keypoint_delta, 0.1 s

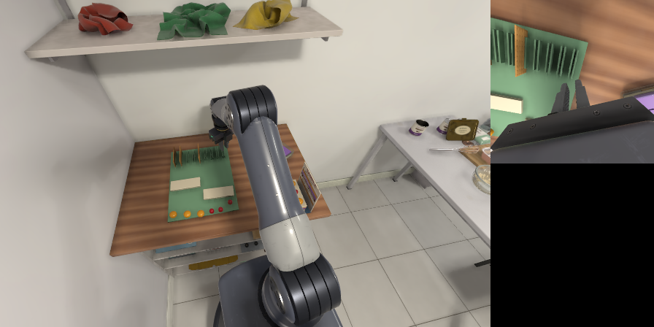R -96 658 653, -4 100 8, 76 -2 65, 15. Base. Head -16 50. Camera 741, 0 77 64, 100 0 0

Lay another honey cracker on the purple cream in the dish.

R451499496497499514508500496 B500500500 E500500
